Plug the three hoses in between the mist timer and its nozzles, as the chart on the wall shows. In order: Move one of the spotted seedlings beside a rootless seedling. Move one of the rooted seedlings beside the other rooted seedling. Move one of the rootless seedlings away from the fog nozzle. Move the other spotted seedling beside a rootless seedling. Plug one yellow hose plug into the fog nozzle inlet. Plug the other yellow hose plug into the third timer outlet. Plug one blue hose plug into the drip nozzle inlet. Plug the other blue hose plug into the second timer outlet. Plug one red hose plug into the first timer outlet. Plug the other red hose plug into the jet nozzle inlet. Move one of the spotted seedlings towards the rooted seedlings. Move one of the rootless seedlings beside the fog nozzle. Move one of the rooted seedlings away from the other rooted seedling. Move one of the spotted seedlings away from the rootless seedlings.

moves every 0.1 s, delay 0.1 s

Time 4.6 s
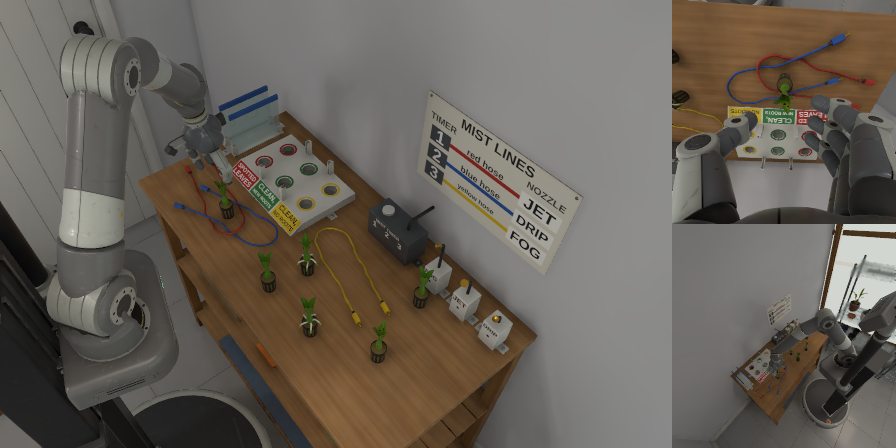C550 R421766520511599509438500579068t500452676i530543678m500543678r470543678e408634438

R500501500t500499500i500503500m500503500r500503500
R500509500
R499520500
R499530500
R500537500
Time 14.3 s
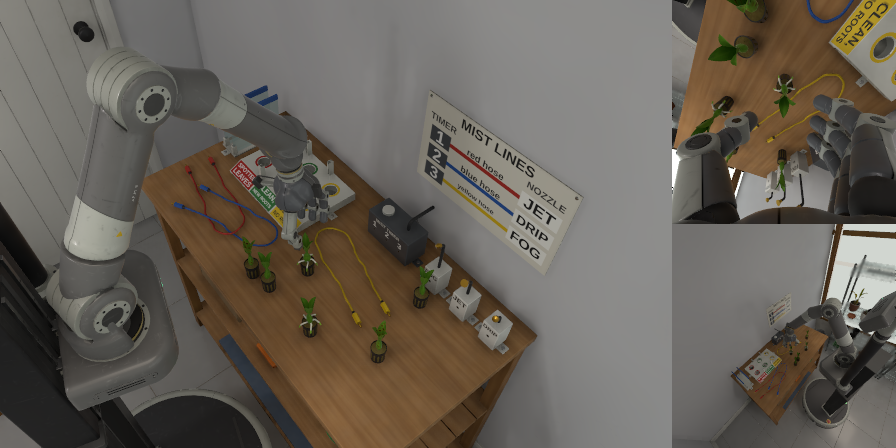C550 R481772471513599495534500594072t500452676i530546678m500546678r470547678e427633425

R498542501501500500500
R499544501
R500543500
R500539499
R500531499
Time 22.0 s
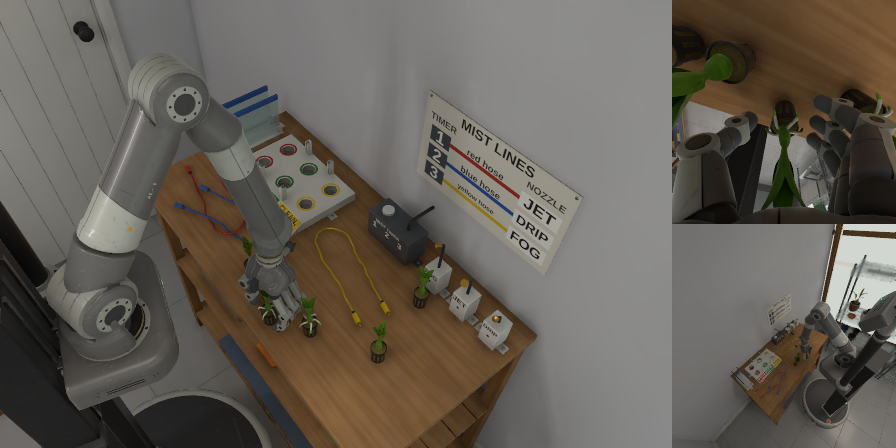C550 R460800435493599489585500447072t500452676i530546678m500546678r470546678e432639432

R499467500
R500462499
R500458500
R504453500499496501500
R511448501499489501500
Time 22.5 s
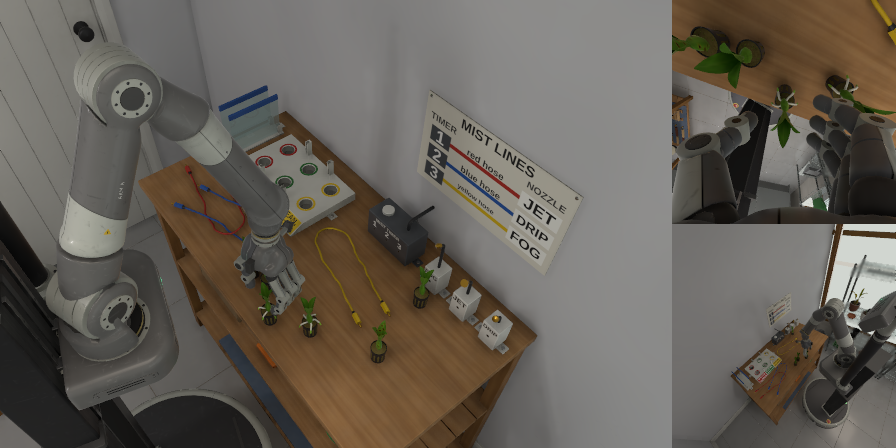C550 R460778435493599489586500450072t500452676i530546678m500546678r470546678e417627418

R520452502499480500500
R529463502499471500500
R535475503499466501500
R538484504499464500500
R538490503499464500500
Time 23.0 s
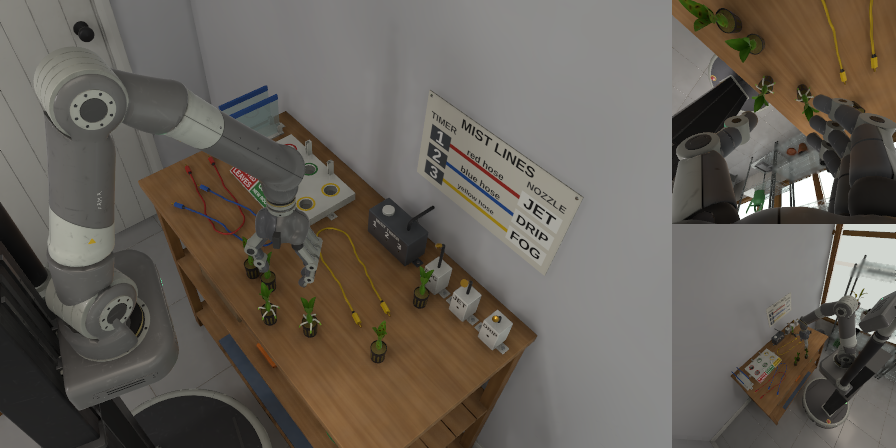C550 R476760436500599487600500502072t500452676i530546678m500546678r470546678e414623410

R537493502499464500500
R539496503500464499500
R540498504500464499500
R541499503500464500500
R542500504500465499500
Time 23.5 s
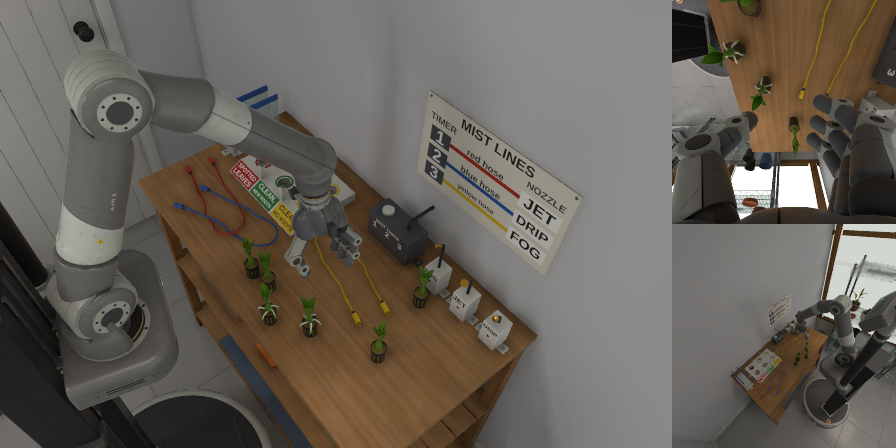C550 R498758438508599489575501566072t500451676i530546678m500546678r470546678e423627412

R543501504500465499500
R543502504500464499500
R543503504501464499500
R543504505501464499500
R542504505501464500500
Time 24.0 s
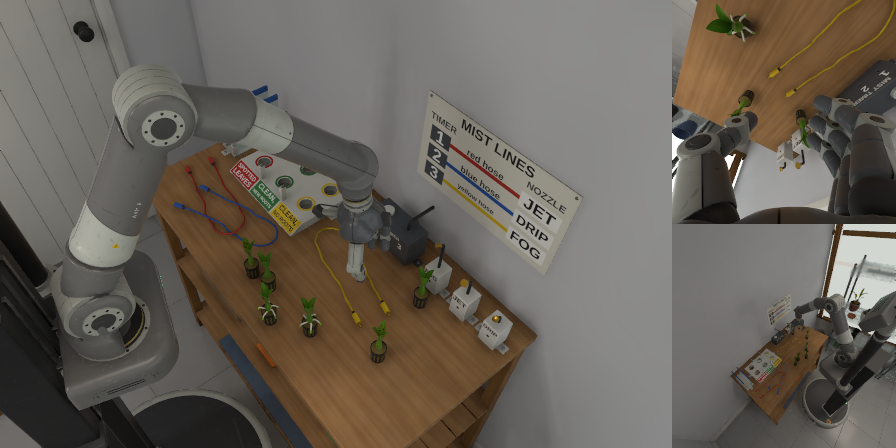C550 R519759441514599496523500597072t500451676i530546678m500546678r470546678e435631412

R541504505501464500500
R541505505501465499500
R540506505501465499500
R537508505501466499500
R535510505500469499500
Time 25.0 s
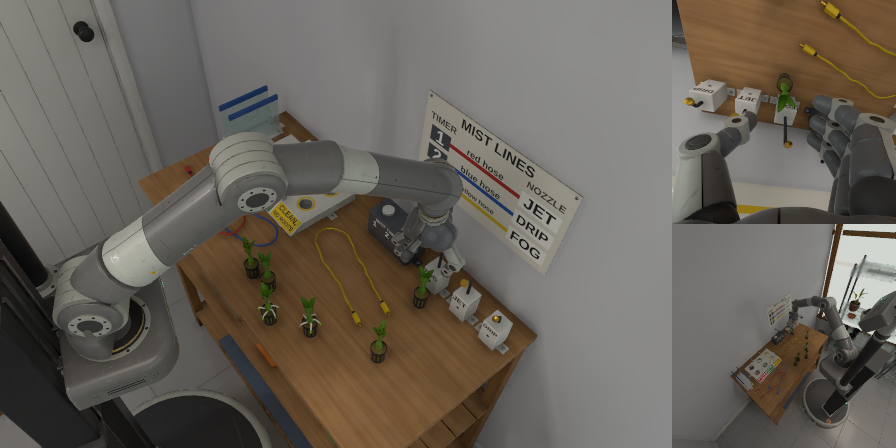C550 R554766446509599510425500566072t500451676i530546678m500546678r470546678e467654402

hold
hold
hold
R499510500
R499521500
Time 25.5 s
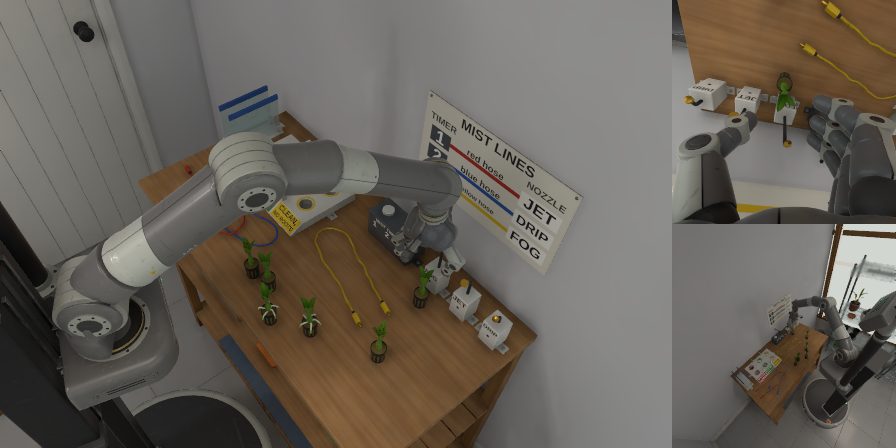C550 R554768446509599510425500566072t500451676i530546678m500546678r470546678e467655403

R499531500e507511505
R499537500
R499542500
R500544500501501499500
R500542500
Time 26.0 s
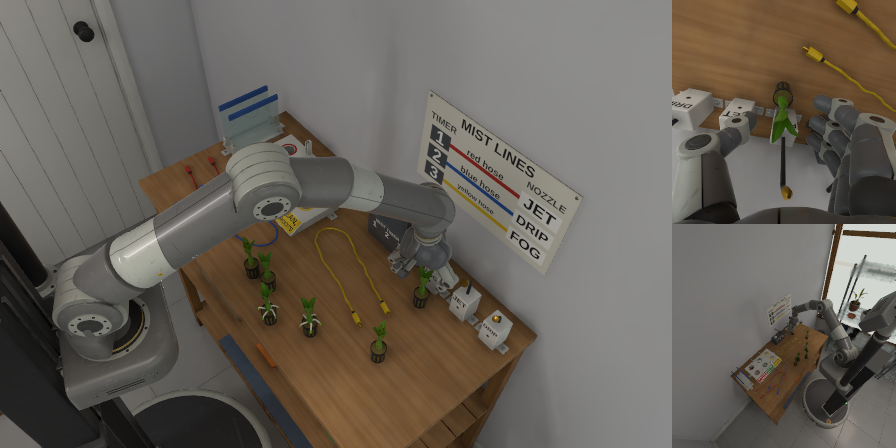C550 R553789447509599511426500567072t500451676i530546678m500546678r470546678e473664405

R499538499
R500530500
R500522500
R500511500
R500503500
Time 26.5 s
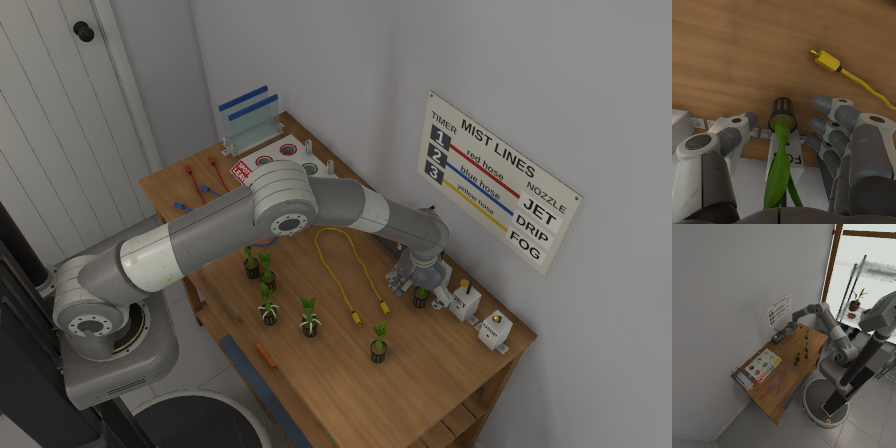C550 R553804446509599511426500567072t500451676i530546678m500546678r470546678e478672406

hold
hold
Rt500508500i500492500m500491500r500492500
Rt500512500i500488500m500488500r500488500
Rt500512500i500488500m500488500r500488500
Rt500512500i500488500m500487500r500488500
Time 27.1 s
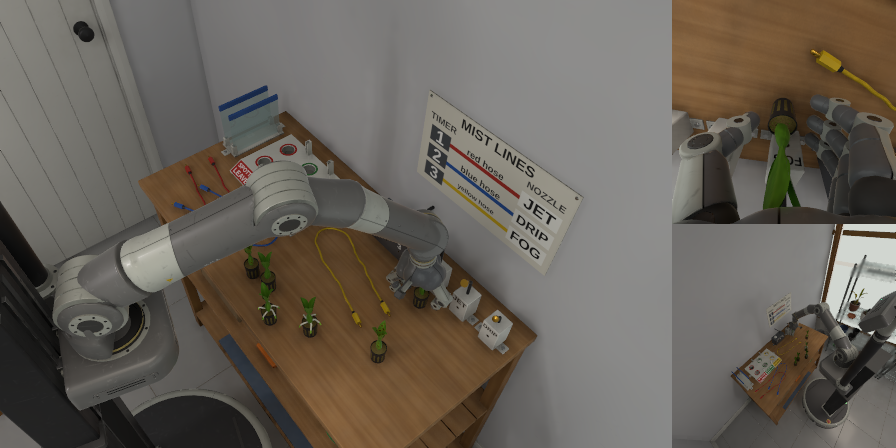C550 R553804446510599511426500567056t500459676i530538678m500538678r470538678e478672406

Rt500512500i500488500m500487500r500488500
Rt500512500i500489500m500494500r500489500
Rt500504499i500498499m500498499r500498499
Rt500504498i500500499m500497498r500500499
Rt500505498i500500499m500494498r500500499
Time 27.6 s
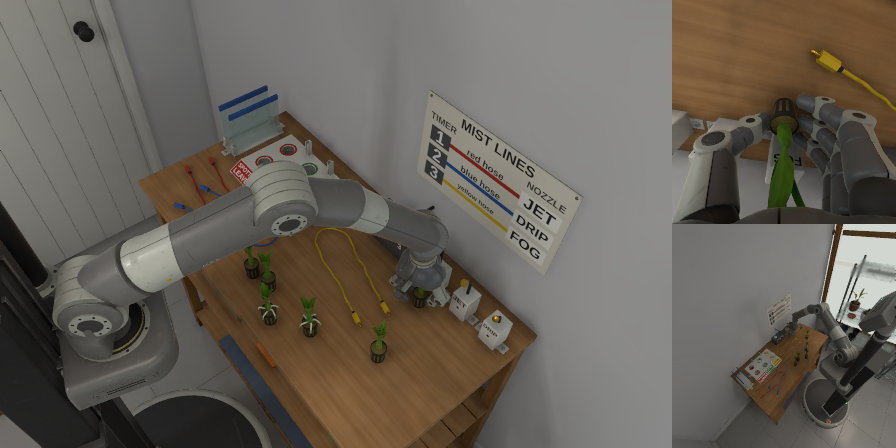C550 R553804446510599511426500567035t500471676i530526678m500529678r470526677e478672406

hold
Rt500506499i500497500m500493499r500498500
Rr500498500
Rm500492498
Rt500506499i500498500m500491498r500498500
Rm500490498
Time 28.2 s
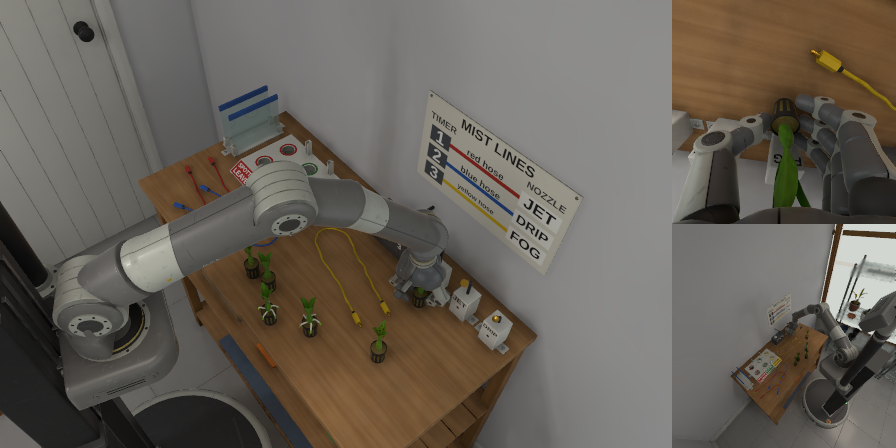C550 R553804446510599511426500567034t500472675i530523677m500529679r470523677e478672406

hold
hold
hold
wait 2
R500494498
R500484496
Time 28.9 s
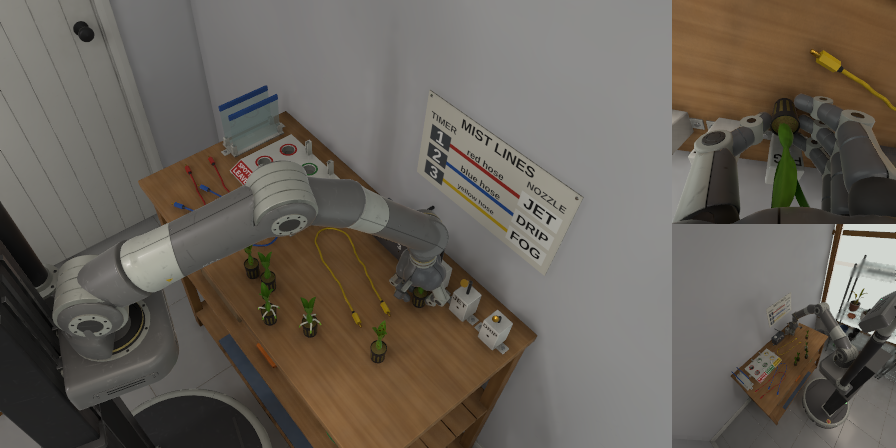C550 R553803446510599511426500567033t500472676i530522677m500528679r470522677e478672406

R501473487500502500500
R502467474500504500500
R504467461501506500500
R505471452501507499500
R505476447501508499500
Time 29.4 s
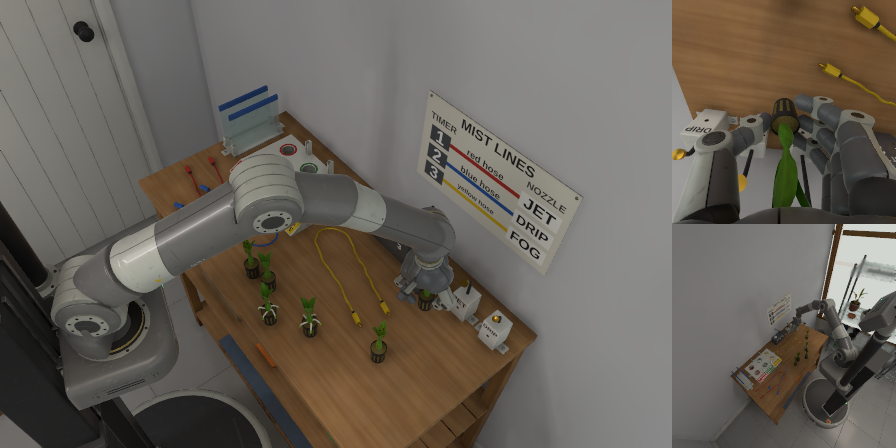C550 R555787430512599511432500573033t500472676i530522677m500528679r470522677e472660395

R505479445502510499500
R502483444502511498500e487483475
R496487443502512497500
R486493445501513498500
R476500448500512499500
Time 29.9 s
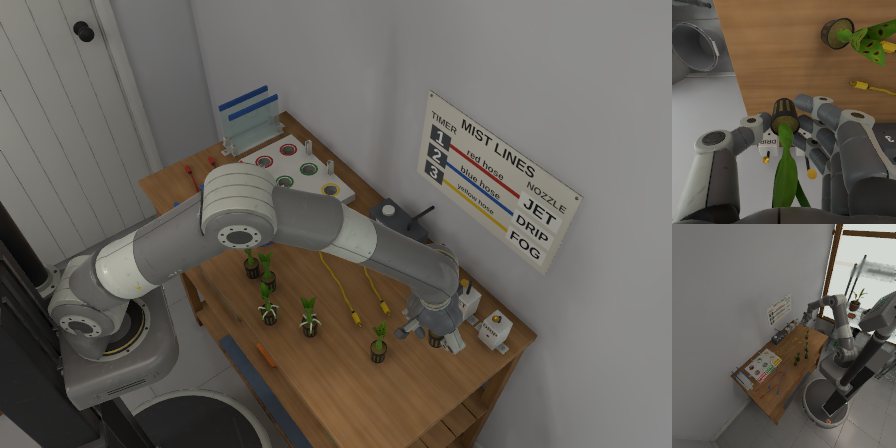C550 R554778399519598511449500586033t500472676i530522677m500528679r470522677e464650381

R470508451500511501500
R468514453499509503500
R468519456498508504500
R468526460498507504500
R472532466498505504500
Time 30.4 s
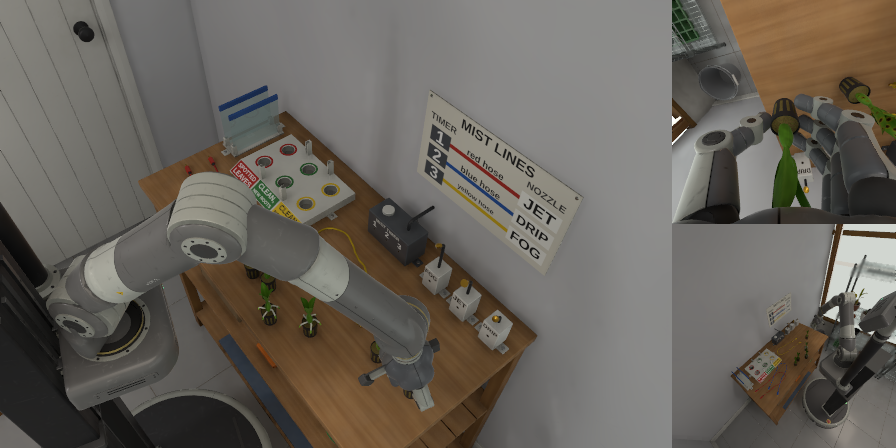C550 R537787373516598506465500594033t500472676i530522677m500528679r470522677e459646371

R478537474499504503500
R487535484499503502500
R493528493
R498517498
R499507499
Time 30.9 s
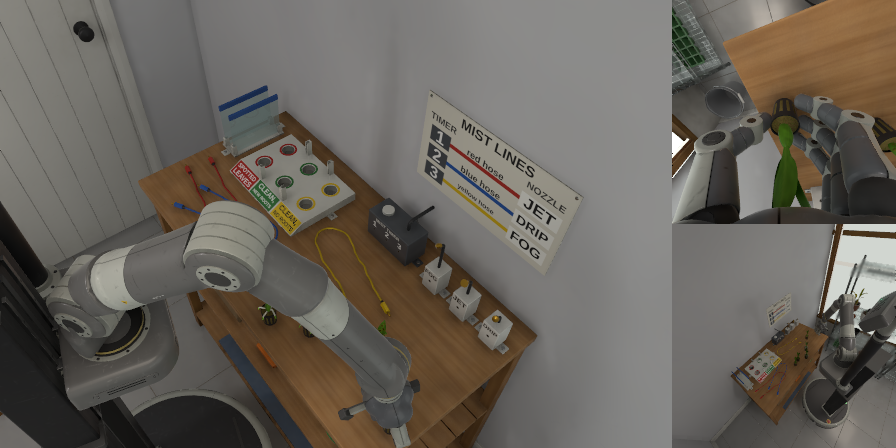C550 R530804365513599504469500595033t500472676i530522677m500528679r470522677e465654366

R500501500
hold
hold
R500500500
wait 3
Rt500504499i500499500m500494499r500499500
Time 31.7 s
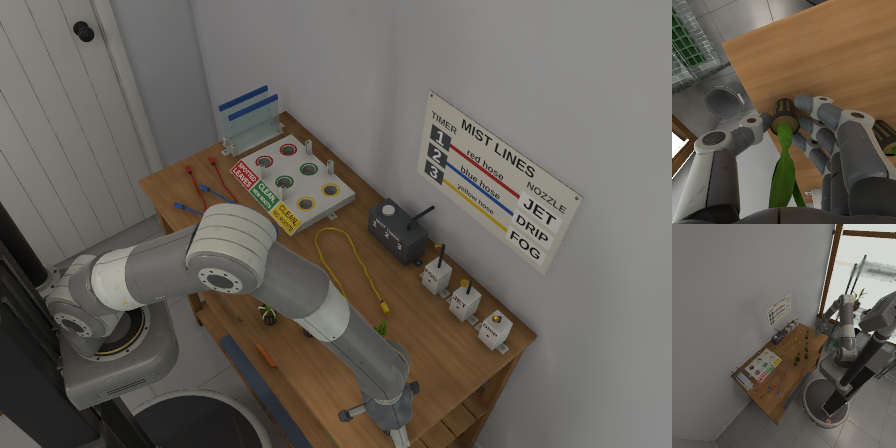C550 R530804365513599504469500595034t500472676i530521677m500529679r470522677e465654366

Rt500501500i500499500m500499500r500499500
Rt500499500i500501500m500501500r500501500
Rt500497500i500504500m500502500r500504500
Rt500496500i500505500m500503500r500505500
Rt500494499i500509500m500506499r500508500
Rt500486500i500517501m500513500r500516501
Rt500483500i500520501m500515500r500519501
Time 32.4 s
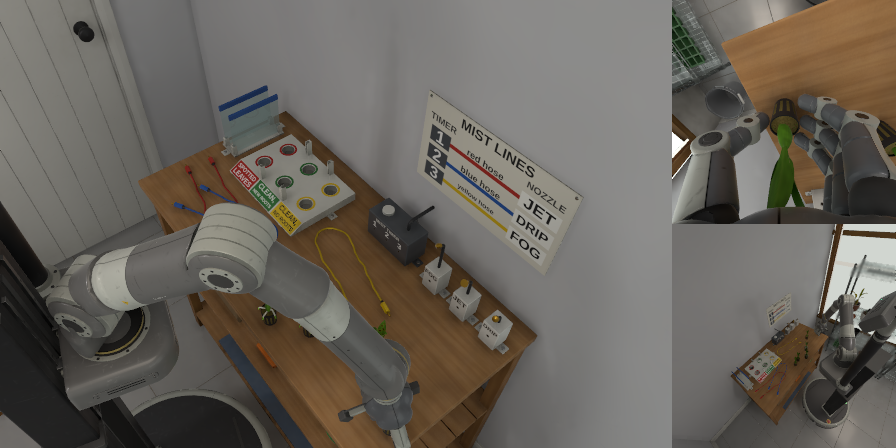C550 R530804365513599504469500595049t500464676i530531678m500536679r470531677e465654366

Rt500487500m500511499
Rm500505499r500508500
Rr500504500
hold
hold
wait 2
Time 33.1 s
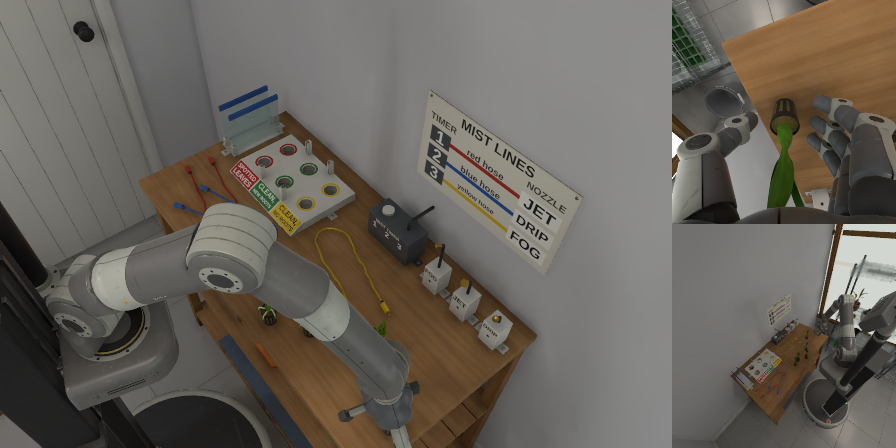C550 R530804365513599504469500595071t500452676i530546678m500546678r470546678e465654366

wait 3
R500496500
R500487500
R499477500
R499468500
R500462500
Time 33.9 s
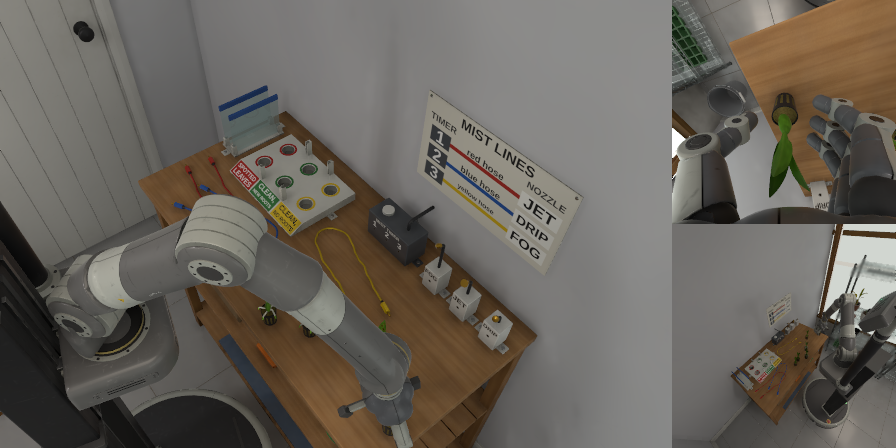C550 R530794365513599504469500595072t500452676i530546678m500546678r470546678e460648367

R500459500
R500455503
R499450508
R498452520501500500500
R496467538
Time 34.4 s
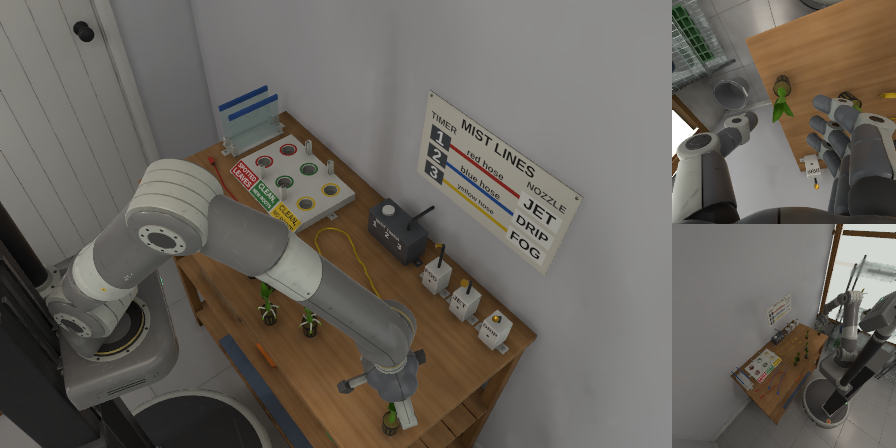C550 R530769369514599505469500595072t500452676i530546678m500546678r470546678e446635372

R495482552
R494491559
R493496557
R495500551
R496504543
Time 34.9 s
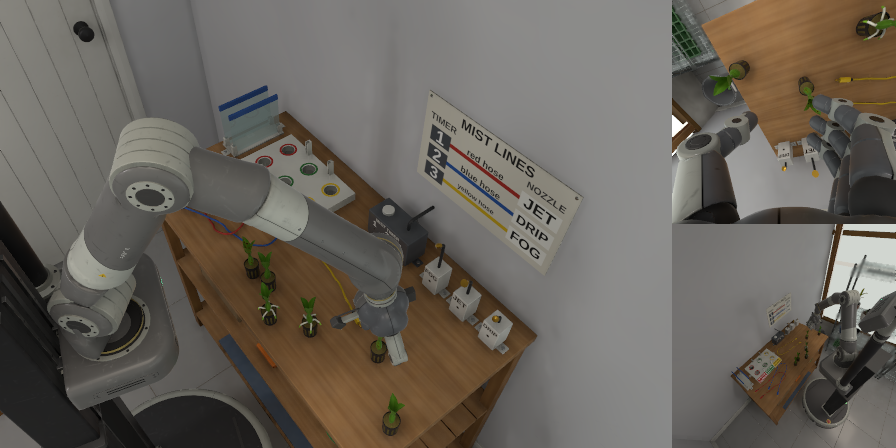C550 R526764399514599505469500595072t500452676i530546678m500546678r470546678e442631384

R497508532
R498508520
R499504508500500500500
R500501502
hold
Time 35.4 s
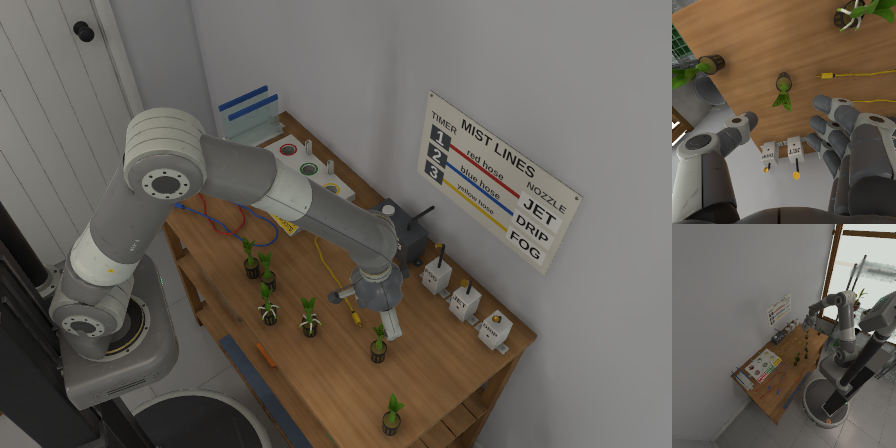C550 R525766409514599504469500595072t500452676i530546678m500546678r470546678e444632389

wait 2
R500509500
R499520499
R499531499
R500537500
R500541501500500500500
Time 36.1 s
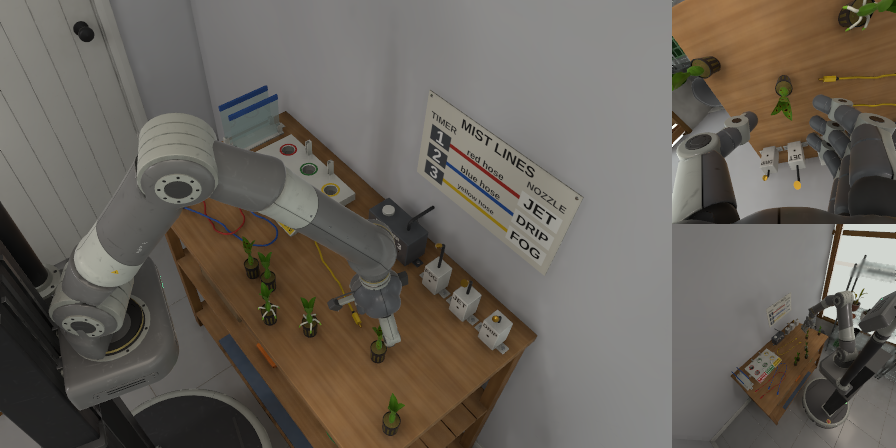C550 R525775408513599505469500595072t500452676i530546678m500546678r470546678e448636389

R500543500
R500541500
R499537500
R499530500
R499522500
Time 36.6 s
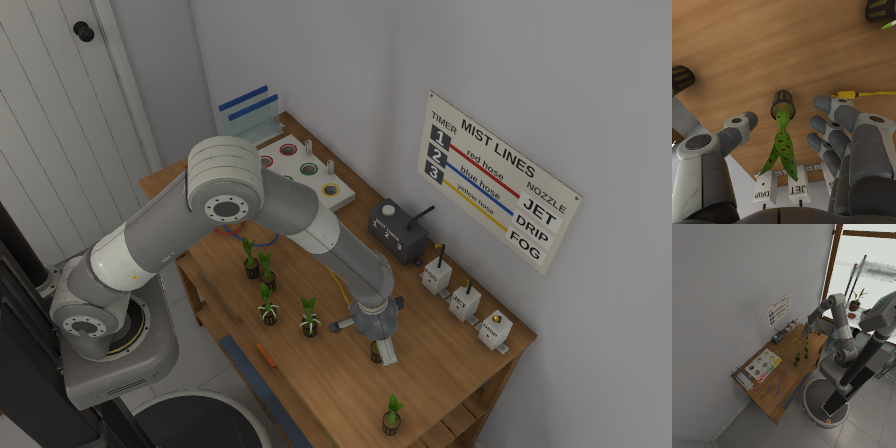C550 R525799409513599504469500595072t500452676i530546678m500546678r470546678e464649391

R500511500
R500503500
hold
hold
Rt500504500i500496500m500496500r500496500
Rt500512500i500488500m500488500r500488500
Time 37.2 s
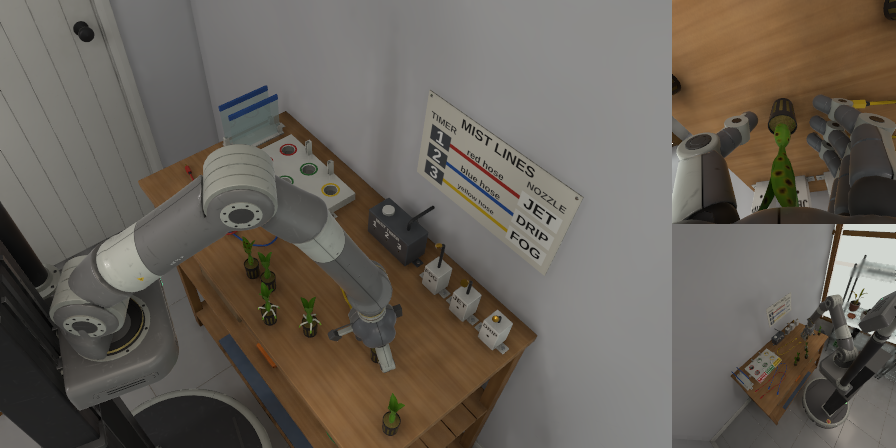C550 R525803409513599505469500595072t500452676i530546678m500546678r470546678e465651392

Rt500512500i500488500m500488500r500488500
Rt500512500i500488500m500488500r500488500
Rt500512500i500487500m500488500r500488500
Rt500512500i500489500m500488500r500488500
Rt500503500i500498500m500499500r500499500
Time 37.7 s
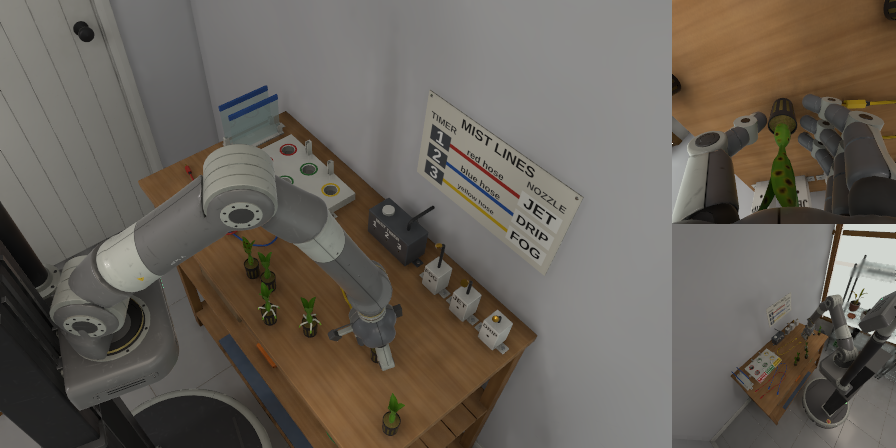C550 R525803409513599504469500595042t500466676i530530678m500531678r470531678e465651392

Rt500505498i500499499m500498499r500499499
Rt500507498i500498499m500496499r500499499
Rt500506498m500495499
Rt500506498i500497499m500493498r500497499
Ri500497499m500492498r500497499
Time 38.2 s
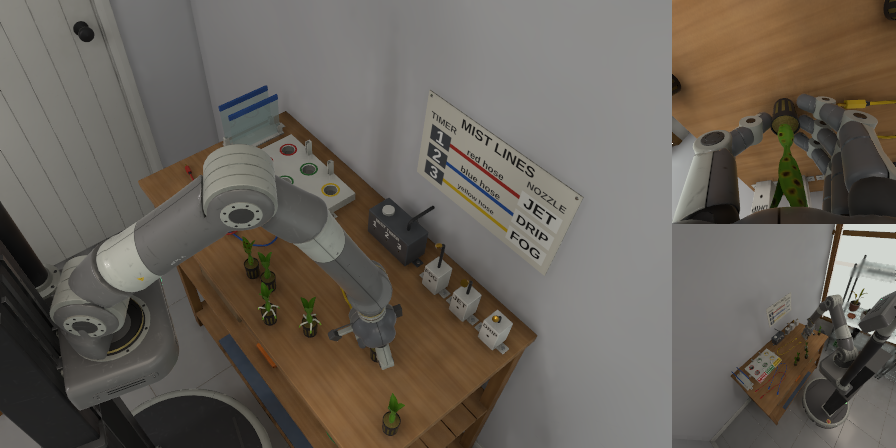C550 R525803409513599505469500595034t500472675i530524678m500529679r470525677e465651392

Rt500505499
Ri500499500
hold
hold
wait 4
R500498499
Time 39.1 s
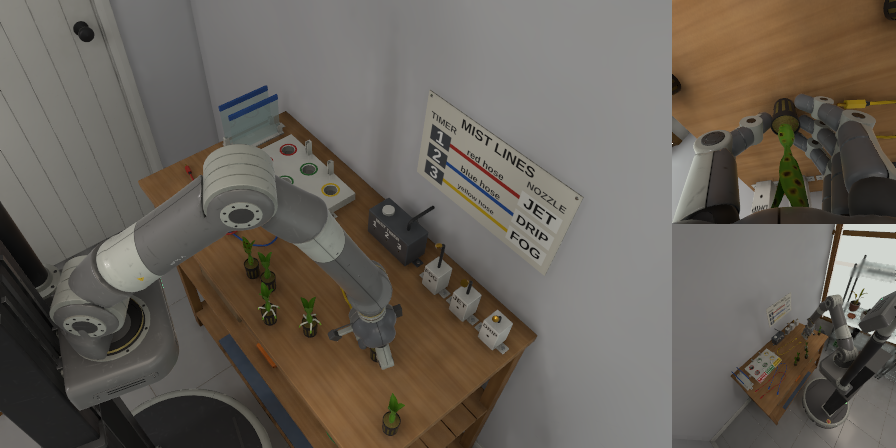C550 R525803409513599505469500595034t500472675i530522677m500529678r470523677e465651392

R499489498e493493501
R496479495e487485498
R490472485e480479488
R484470473e475476480
R477476461e473477475
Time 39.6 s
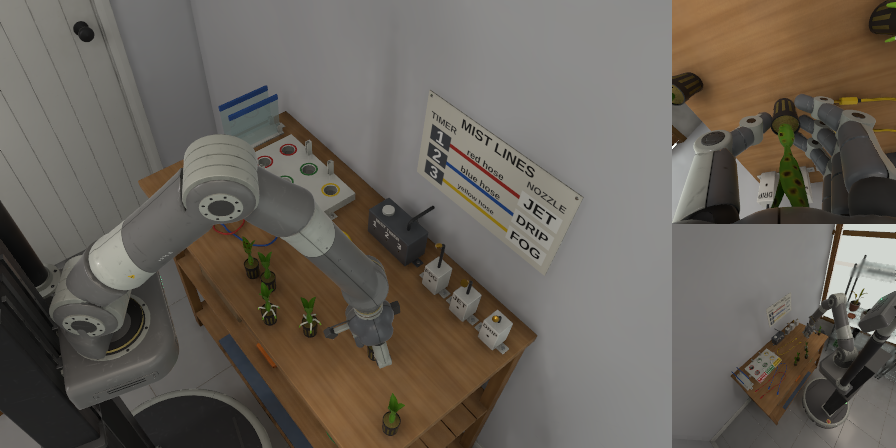C550 R521792402514599504469500595034t500472675i530522677m500529678r470523677e457642387

R473483455
R474487452500500500500
R478491451
R492503450
R506516452500500501500
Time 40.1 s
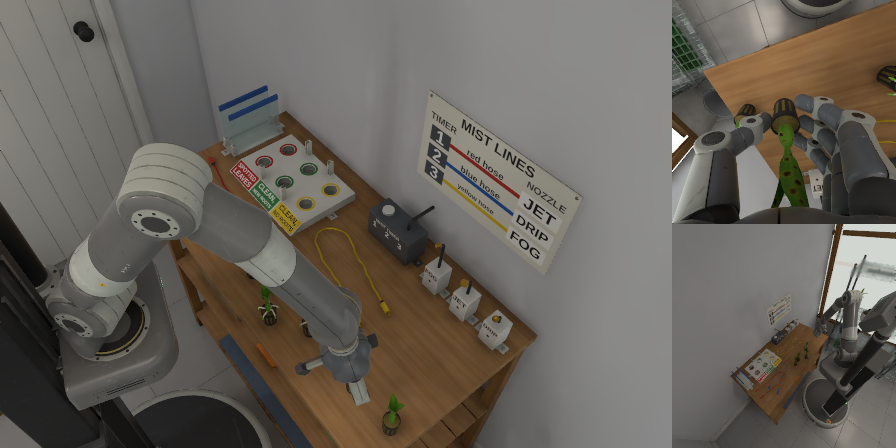C550 R510786375514599505469500595034t500472675i530522677m500529678r470523677e446635371

R510529465
R506536480500500501500
R502532492
R500524498
R500512500
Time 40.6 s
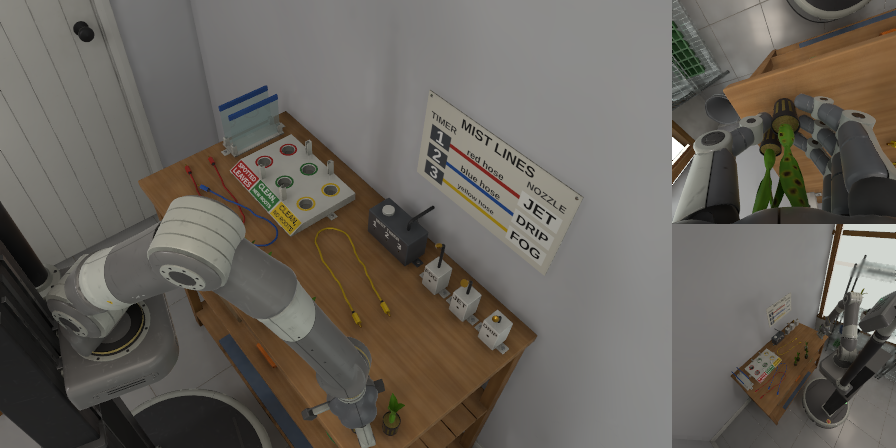C550 R513803364513599505469499595034t500472675i530522677m500529678r470523677e457647362

Rm500491498
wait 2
Rt500504499m500493498
Rt500501500m500498500
Rt500499500i500501500m500501500r500501500
Rt500498500i500503500m500502500r500502500
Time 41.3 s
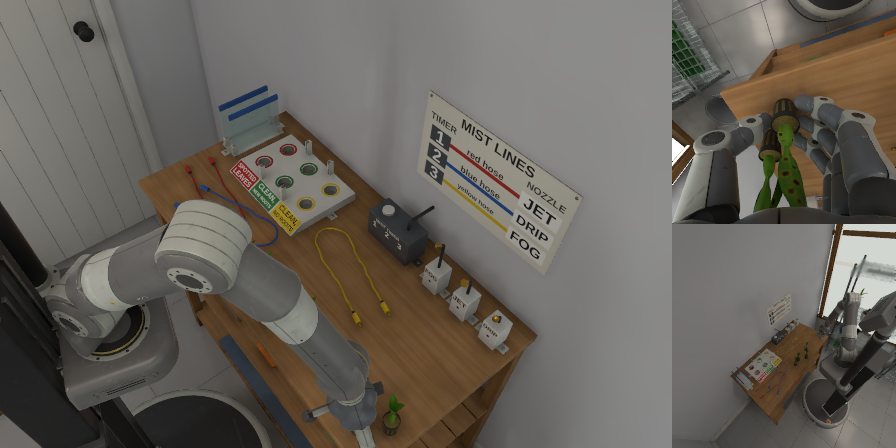C550 R513803365513599505469500595035t500471676i530522677m500530679r470523677e458647362

Rt500497500i500504500m500503500r500504500
Rt500496500i500505500m500504500r500505500
Rt500488500i500515501m500511500r500514501
Rt500483500i500520501m500515499r500519501
Ri500517501r500516501
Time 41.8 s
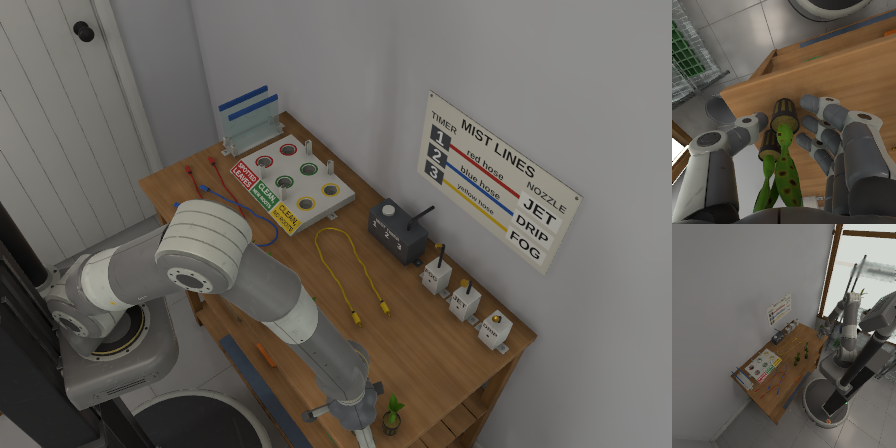C550 R513803365513599505469500595057t500461676i530536678m500540679r470536677e458647362

hold
Ri500504500m500502500r500504500
hold
hold
Rt500499500
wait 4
R500499500
R500490500
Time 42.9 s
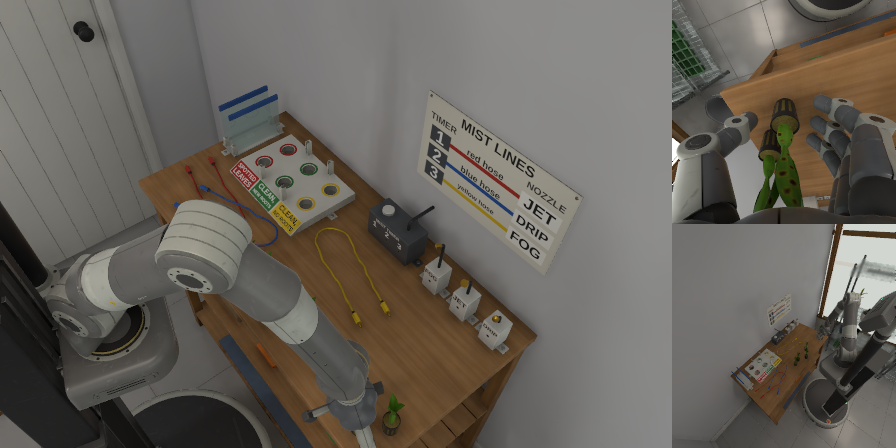C550 R513803365513599505469500595072t500452676i530546678m500547678r470546678e458647362

R500479500
R500469500
R500464500
R500460500
R500457500e473479511
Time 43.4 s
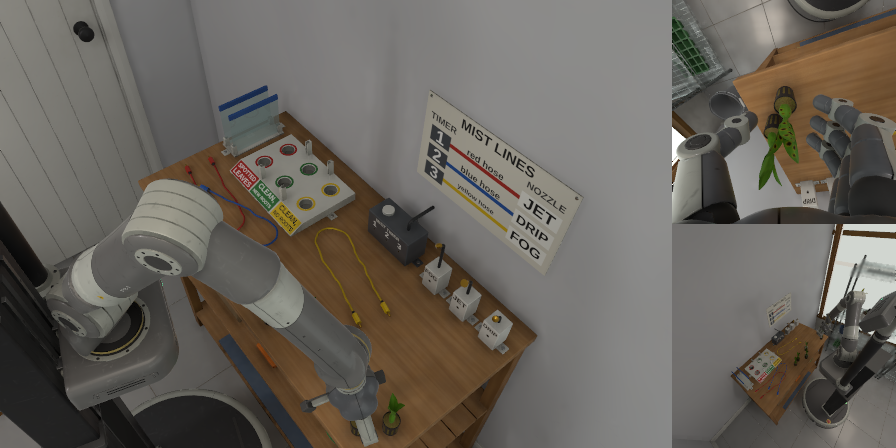C550 R513786365513599504469500595072t500452676i530546678m500547678r470546678e446637364

R501456499499500503500
R502456500498500506500
R501460500499500505500
R500467500499500504500
R500481500
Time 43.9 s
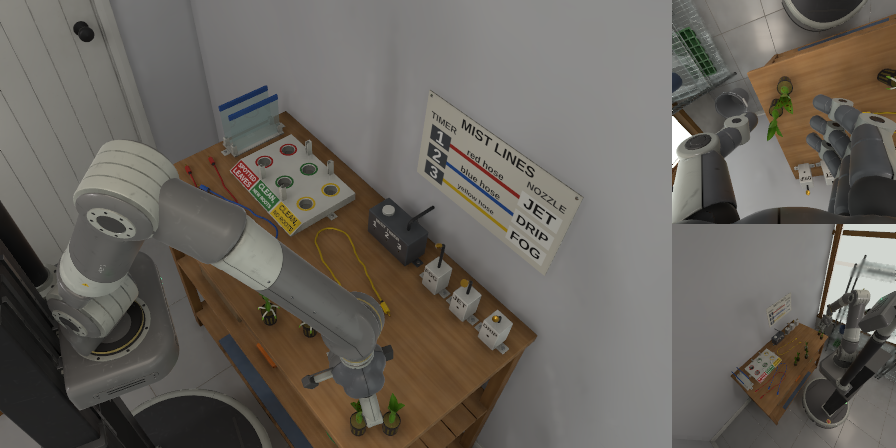C550 R513764364507600502469500595072t500452676i530546678m500547678r470546678e434629371

R501495501500500501500
hold
hold
Rt500499500i500501500r500501500
Rt500493503i500511501m500506502r500513502
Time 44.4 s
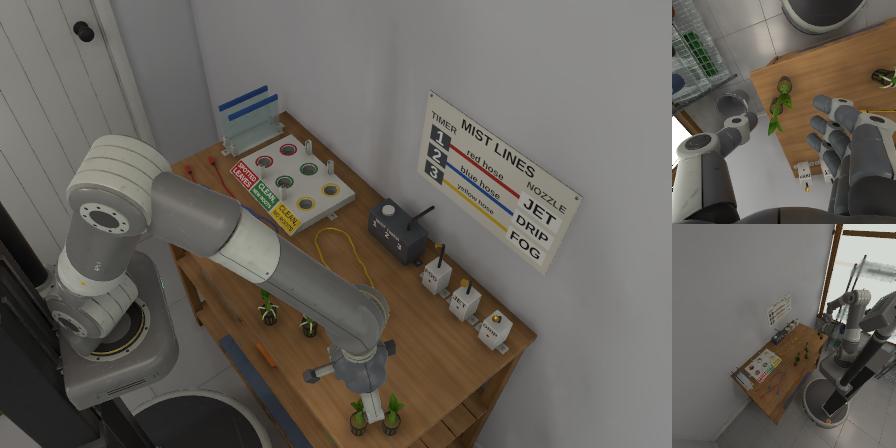C550 R513762365506600502469500595072t500452676i530546678m500547678r470546678e434629371

Rt500479504i500534500m500520503r500535501
Rt500465502i500556492m500534501r500557491
Rt500463498i500561481m500535498r500552486
Rt500475497i500537485m500524497r500539482
Rt500488497i500519488r500521487
